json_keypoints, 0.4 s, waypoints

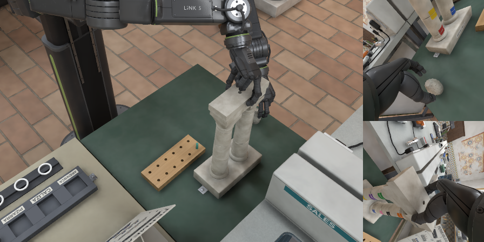R 660 -32 349, -5 -42 -90, 100 -7 -2, 58, tips 13 7 105, 20 78 107, 6 77 105, -8 36 47, -18 35 43. L 613 193 66, 0 0 -100, -86 51 0, 56, tips 13 -5 105, 20 -73 106, 6 -74 105, -8 -34 55, -18 -33 50. Base. Camera 998 -637 1067, -42 48 -77, 76 66 0
{"right": {"points": [665.4, 19.2, 457.5, 620.9, -28.7, 349.5, 699.0, -34.5, 348.3], "thumb": [13.1, 6.7, 104.8], "index": [19.9, 78.4, 107.1], "middle": [6.2, 77.1, 105.1], "ring": [-8.1, 35.6, 46.8], "little": [-18.3, 34.7, 42.7]}, "left": {"points": [612.8, 193.0, 185.8, 580.0, 212.0, 65.8, 645.2, 173.5, 65.8], "thumb": [12.6, -5.1, 104.8], "index": [20.2, -73.2, 105.6], "middle": [5.5, -73.7, 105.5], "ring": [-8.1, -33.8, 55.3], "little": [-17.9, -33.1, 50.0]}, "base": [0.0, 0.0, 0.000]}

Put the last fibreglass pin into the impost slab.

{"right": {"points": [665.3, 19.9, 457.1, 611.7, -28.5, 349.9, 707.1, -34.4, 347.5], "thumb": [13.0, -3.1, 104.4], "index": [19.9, 88.5, 104.9], "middle": [5.3, 81.4, 105.1], "ring": [-8.1, 33.6, 53.0], "little": [-17.4, 33.5, 48.7]}, "left": {"points": [612.6, 192.8, 185.9, 580.0, 211.9, 65.8, 645.5, 173.2, 66.0], "thumb": [12.6, -5.2, 104.8], "index": [20.2, -73.1, 105.6], "middle": [5.5, -74.1, 105.5], "ring": [-8.2, -34.0, 54.5], "little": [-17.4, -33.3, 49.8]}, "base": [-0.1, 0.4, 0.000]}
